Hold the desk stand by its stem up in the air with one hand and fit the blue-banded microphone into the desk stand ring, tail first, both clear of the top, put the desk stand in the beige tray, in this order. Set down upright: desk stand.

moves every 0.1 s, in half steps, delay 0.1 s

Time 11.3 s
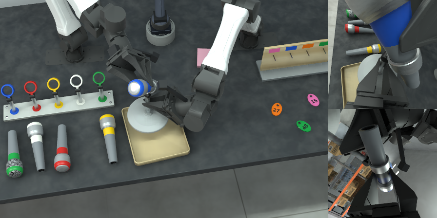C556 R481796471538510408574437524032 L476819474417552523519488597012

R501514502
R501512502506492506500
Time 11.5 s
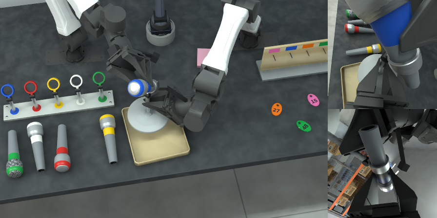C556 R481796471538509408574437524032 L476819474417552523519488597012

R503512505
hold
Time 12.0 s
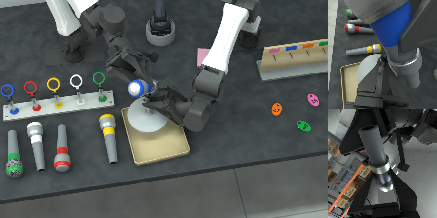C556 R481796471539510408574437525032 L476819474418552523519488597012

R491506515 L488346503
R484510534502500503500
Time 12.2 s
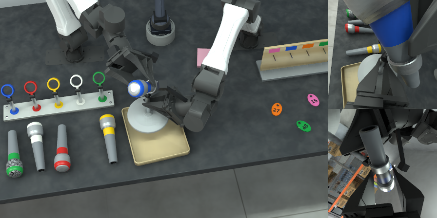C556 R481796471538510408574437524047 L476819473417552522519488597012

R475512552
R472510564
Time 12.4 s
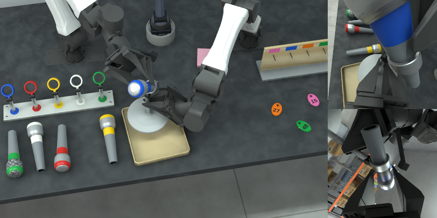C556 R480796472539509408574437525047 L476819474417552522519488597012

R475506560503500501500
R480506546
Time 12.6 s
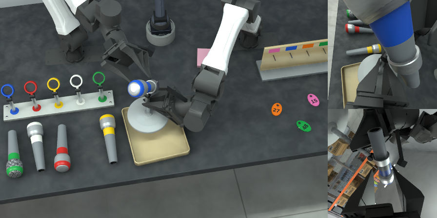C556 R477796479539510408574438525047 L476819473417552522519488597012

R487508528
hold
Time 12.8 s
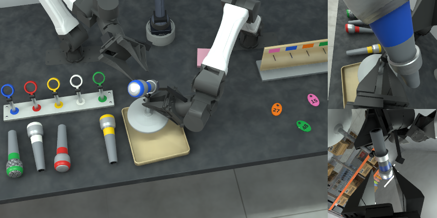C556 R476796483539510408574437525047 L476819473417552522519488597012

hold
R498510504
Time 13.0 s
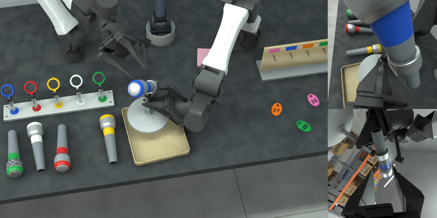C556 R475796484539510408574437524047 L476819473417552522519488597012

R497510507501500502514 L489350505
R492506517 L494364506481512551500
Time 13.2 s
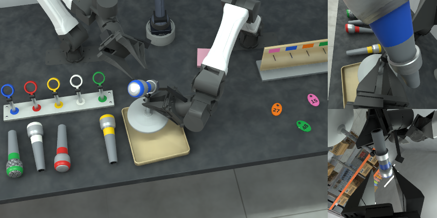C556 R475796484539510408574437525047 L476819473417552522519488597012

R485498531501502502526 L501382504480512549500
R471484555 L509404499476514547500
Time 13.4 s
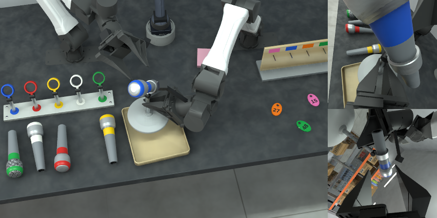C556 R475795486539510408574437525072 L477819473417552522519489598012

R463476572502500499500 L512424492476514547500
R464476569 L508438490477512546500
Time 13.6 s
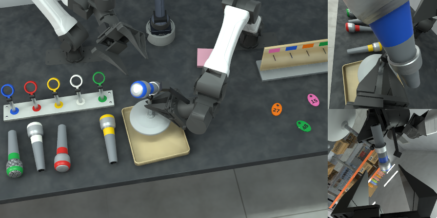C556 R472794491538510408574438524075 L479822473418552522521492597012

R473480554 L500442493
R485484529499502498500 L492430495
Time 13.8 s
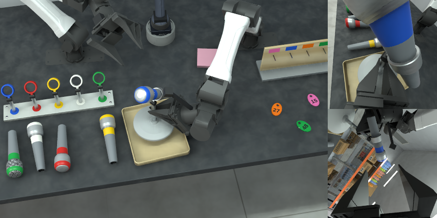C556 R469792498539511409574437524075 L481829472418553522522493597012

L486414497
L482402495481510548500
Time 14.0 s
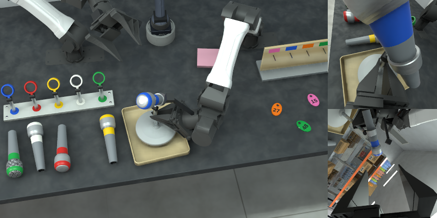C556 R468792500539510408574438524075 L481834472418553522522492597012

L481400493482510545500
L484428494486506533500
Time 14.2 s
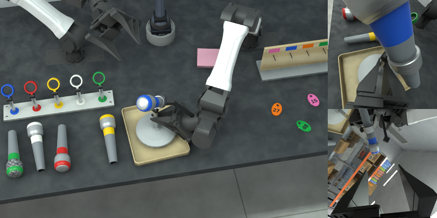C556 R468792500539510408574438524075 L481837472419554522522493597012

L490462495493502522500
L495488496498500511500
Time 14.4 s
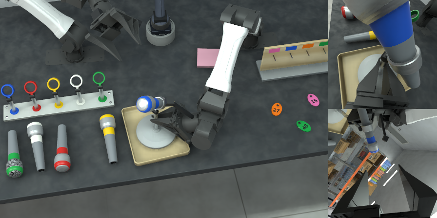C556 R468792500539510408574438524075 L481838472419554522522494597012

L501512497501500502500
L502516499502500499500
L500516500
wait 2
L500514500502500499510
L503510501502500499512
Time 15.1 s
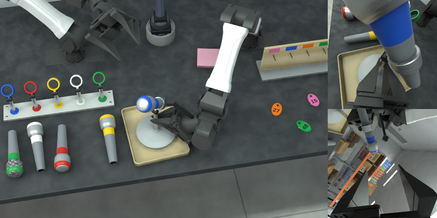C556 R468792500539510408574438524075 L481839472419555522522494597012

L516502495
L528494491501500502500
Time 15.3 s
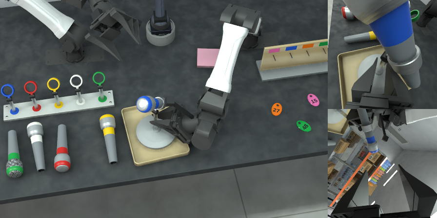C556 R468792500539510408574438524075 L482839472419555522522494597024

L543486486
L553480479499500503517
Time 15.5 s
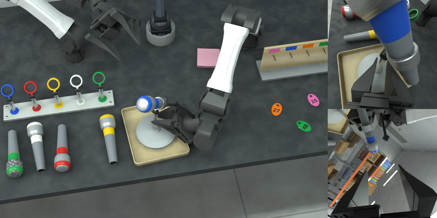C556 R468792500539510408574438524075 L483839472419555522522493597024

L561472477
L567466475501500502524
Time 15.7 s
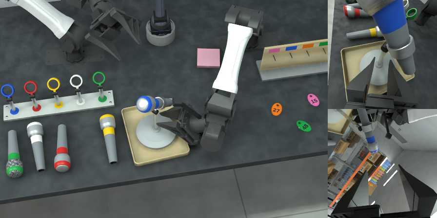C556 R468792500539510408574438524075 L487838471419555522522493597035

L571460477
L568458479501500502513
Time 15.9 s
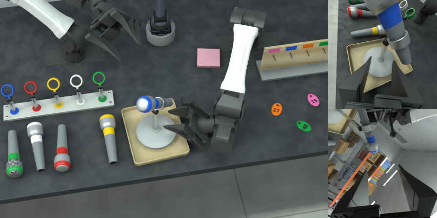C556 R468792500539510408574438524075 L494834468419555522522494597063

L557464484500500500500
L542474487
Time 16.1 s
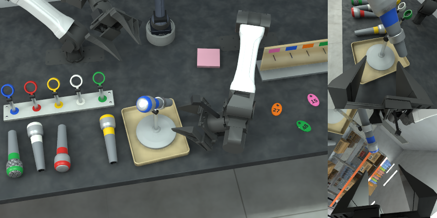C556 R468792500539510408574438524075 L501829466419555522522494597075

L526490492
hold
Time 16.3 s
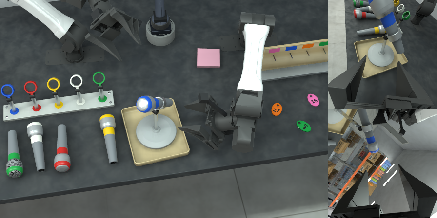C556 R468792500539510408574438524075 L504827466419555522522494597075

hold
hold
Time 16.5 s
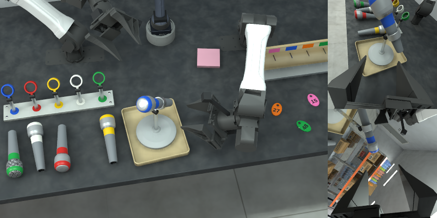C556 R468792500539510408574438524075 L506825465419555522522494597075

hold
hold
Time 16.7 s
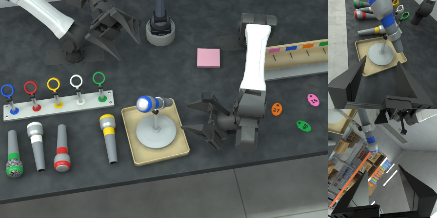C556 R468792500539510408574438524075 L506825465419555522522494597075

hold
hold
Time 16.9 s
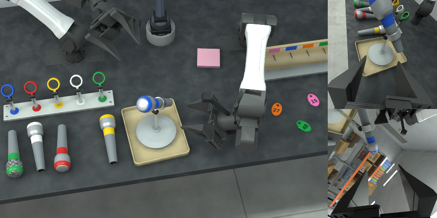C556 R468792500539510408574438524075 L506825465419555522522494597075

hold
hold
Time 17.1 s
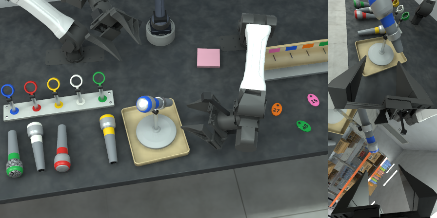C556 R468792500539510408574438524075 L506825465419555522522494597075

hold
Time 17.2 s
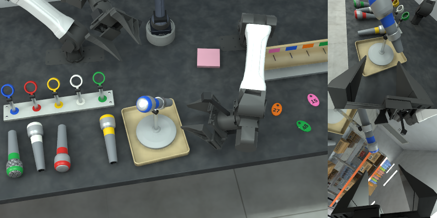C556 R468792500539510408574438524075 L506825465419555522522494597075

hold
hold
hold
hold
hold
hold
hold
hold
hold
hold
hold
hold
hold
hold
hold
hold
hold
hold
hold
hold
hold
hold
hold
hold
hold
hold
hold
hold
hold
hold
hold
hold
hold
hold
hold
hold
hold
hold
hold
hold
hold
hold
hold
hold
hold
hold
hold
hold
hold
hold
hold
hold
hold
hold
hold
hold
hold
hold
L503508498
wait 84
done
